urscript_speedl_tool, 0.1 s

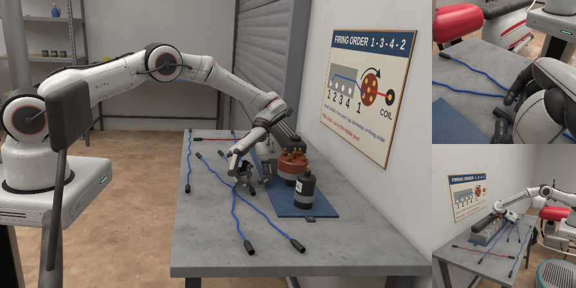R 134 452 911, 20 85 -48, -92 0 -39, 14, tips 24 41 155, 24 92 156, 9 62 105, -14 57 94, -31 55 85. Base. Camera 474, 1 33 94, 100 -4 0

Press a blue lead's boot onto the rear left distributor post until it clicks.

speedl(in_tool([0.002, 0.023, 0.011, 0.00, 0.00, 0.00]), a=5)
rq_move(229)
set_thumb([0.000, 0.000, 0.000])
set_index([0.000, 0.000, 0.000])
set_middle([0.000, 0.000, 0.000])
set_ring([0.000, 0.000, 0.000])
set_little([0.000, 0.000, 0.000])
set_base([0.000, 0.000, 0.00])
